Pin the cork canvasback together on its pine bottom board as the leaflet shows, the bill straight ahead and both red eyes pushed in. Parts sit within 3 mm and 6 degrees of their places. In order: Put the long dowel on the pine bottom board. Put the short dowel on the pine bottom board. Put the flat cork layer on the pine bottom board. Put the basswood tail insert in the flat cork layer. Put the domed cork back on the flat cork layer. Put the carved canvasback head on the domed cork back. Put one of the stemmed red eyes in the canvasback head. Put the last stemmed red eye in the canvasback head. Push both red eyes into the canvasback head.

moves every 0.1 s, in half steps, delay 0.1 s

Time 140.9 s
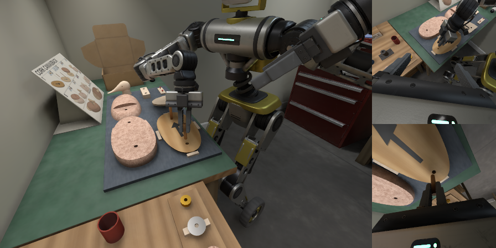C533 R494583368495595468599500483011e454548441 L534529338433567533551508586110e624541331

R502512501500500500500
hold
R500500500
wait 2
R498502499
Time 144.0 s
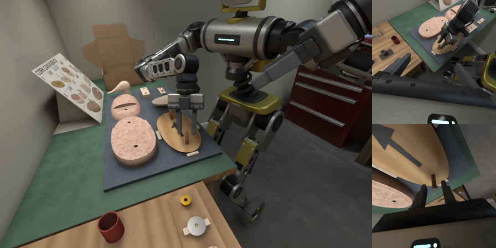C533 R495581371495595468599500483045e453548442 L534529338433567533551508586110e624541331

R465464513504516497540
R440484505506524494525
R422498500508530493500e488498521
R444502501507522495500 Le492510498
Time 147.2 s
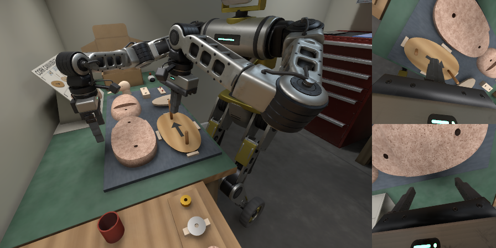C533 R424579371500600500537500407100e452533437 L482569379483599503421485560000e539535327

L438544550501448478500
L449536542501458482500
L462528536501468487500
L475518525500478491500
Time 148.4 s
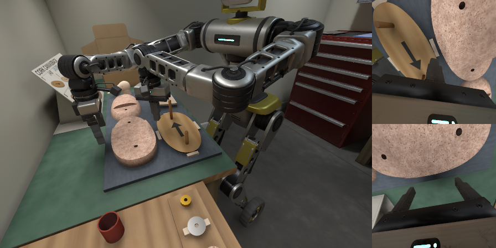C533 R424583371500600500537500407100e452535437 L468583389500600500403500525000e522538344

R503544502 L494544499
R503540502 L497540498
R503534502 L498534499
R502526501 L498526499
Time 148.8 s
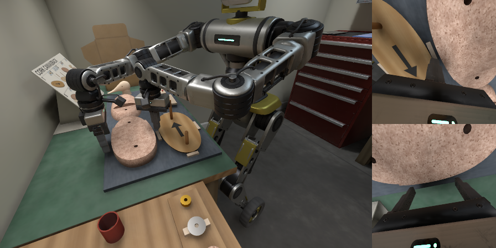C533 R425592371500600500537500407100e452539438 L467592389500600500403500525000e523542344

R502514501 L497514498
R506506501 L494506499
R508504502 L494502499
R508502502501500498500 L493500496499500502500
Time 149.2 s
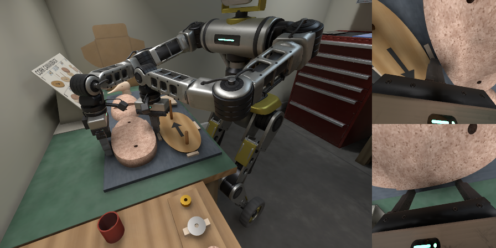C533 R426594372500600500537500407100e452541439 L466594389500600500403500525000e523543345

R508502502502500497500 L491496495498500503500
R511500501502498497500 L488496493498498503500
R515502502501498494500 L485496489497498505500
R518502501 L484494488
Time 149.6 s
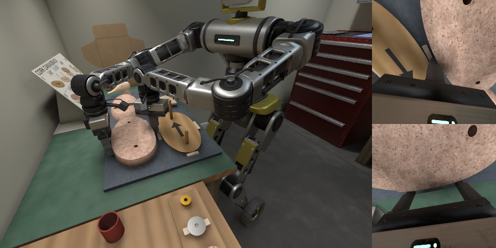C533 R427594372501600501536500407100e452541439 L465594388499600500403499525000e523542345

R520502502 L484494488499498506500
R520502502503496495500
hold
R518502501
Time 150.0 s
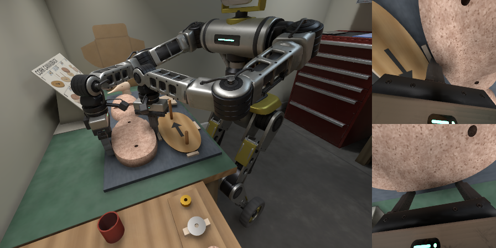C533 R427594372501600501537500407100e452541439 L464594388499600500403499525000e523542345

hold
L486492488
R517494503 L486486488
R517482503 L484474488496498507500
R517464503 L485456489
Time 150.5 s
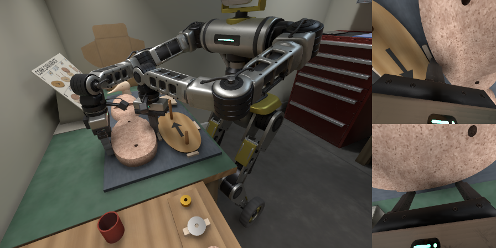C533 R427592372501600501537500407100e452540439 L465592388499600500403499525000e523541345

R517446503 L485440489
R517432503503500495500 L486426488497500505500
R518428505503502495500 L491420488497504505500
R519434511500510496500 L495428484499510506500
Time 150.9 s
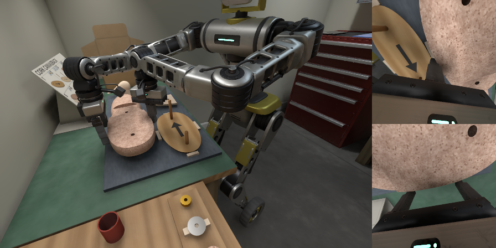C533 R427578372501600501535500406100e450533439 L465578388499600500404499527000e521535344

R521446516500518496500 L500442479499518506500e509462480
R523464520501524494500 L502458476498526508500e515460474
R526474524501528494500 L505470475498532508500e517468473
R529484526501532494500e483492534 L505480475499536506500
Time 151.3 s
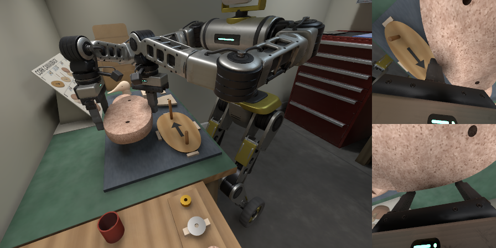C533 R428569377501600500516500401100e447531444 L469569385498600500411498545000e524528339

R531490527500534496500e479480541 L503484474499538506500
R532490525500534496500e484486537 L502486476499538506500
R535492524499532493500e487488536 L498486478501538507500
R537492523498532495500e487486536 L497486480502538505500
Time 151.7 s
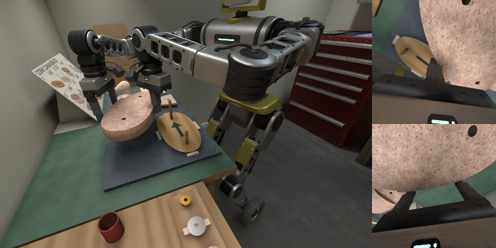C533 R431567383501600500487500401100e443528453 L472567380498600500428499569000e528526335

R540492523498534495500e490492531 L496486482502538505500
R543490522498534495500e492498530 L495488484501538507500
R542490519497534494500e492490530 L492488486502540508500
R544492520497532494500e493492528 L492488489503540506500
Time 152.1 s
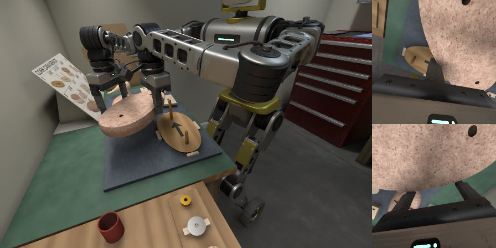C533 R436566390501600499460499409100e441526461 L474566375499600501450499587000e531526332

R545492518497534494500e495498525 L491488492503538506500
R547494515497534494500e496500523 L488490493502540505500
R547494515496534495500e497504521 L487490495503540506500
R548492513496534495500 L488490498503540506500
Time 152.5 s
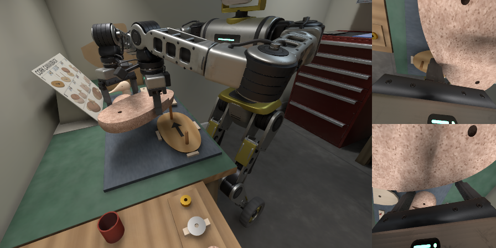C533 R442565396501600499435499424100e439525467 L474565371499600501477499597000e533525330

R549490511496534495500 L486490501503540506500
R550494510496536495500 L485492503503540506500
R548494509496536495500 L485492506504540505500
R549492507496534495500 L485492510504542505500
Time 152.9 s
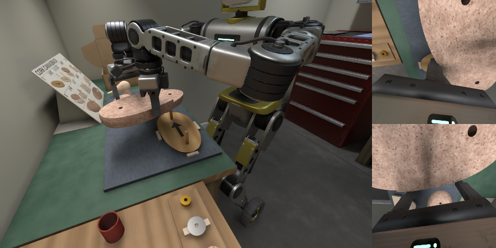C533 R449564402500600499416499446100e439526472 L473564368500600501506499600000e533524330

R550492505495536497500e499488511 L483492514504542505500
R549492502495536497500e499476506 L485492515504542505500
R550492501495536497500e499484502 L486494517505542503500
R548494500493536496500e500494500 L485496519507540504500
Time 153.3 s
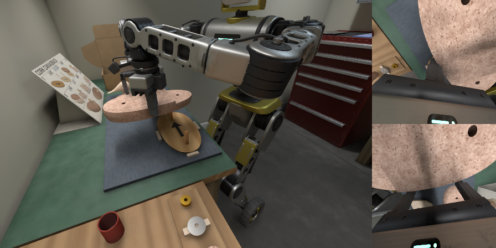C533 R458563406500600499404499472100e439523474 L471563367500600501535499594000e532523331

R547494499493536496500 L486496522505540503500
R546494496495536497500 L487494523505542503500
R545496493494536499500 L488496525506542501500
R543496492494538499500 L489498528506542501500
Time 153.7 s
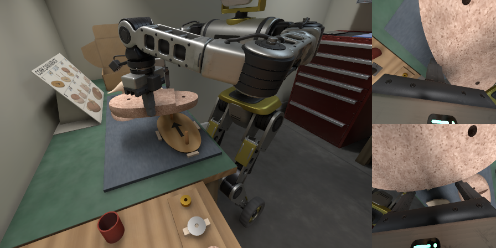C533 R467563408500600499400500501100e439522474 L469563367500600501560499580000e530523332

R543496489494538499500 L490498531506542501500
R541496489494538499500 L493498533506542501500
R539496488496538500500 L495498534504542500500
R538494485495538502500 L495498534505542498500
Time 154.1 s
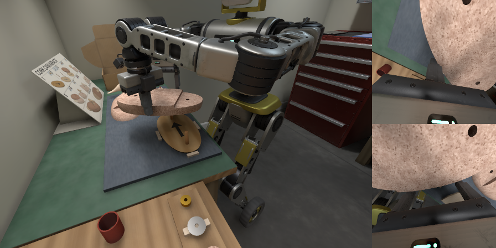C533 R477563410500600499405500530100e439522470 L466563369500600501580499560000e528522334

R535494483495538502500 L497500535505542498500
R535496483495538502500 L500500537505540498500
R533496482495540502500 L501500535505540498500
R531496481495540502500 L503500536505540498500
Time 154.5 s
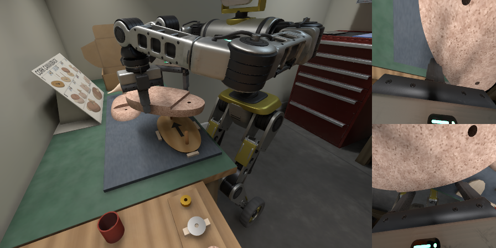C533 R486563409499600499417500556100e440520463 L465563373500600501594499535000e526522337

R530496480496540503500 L505500537504540497500
R528496479496540503500 L507500536504542497500
R526498478496540503500 L509500537503542495500
R523498479498540503500 L513500537503540495500
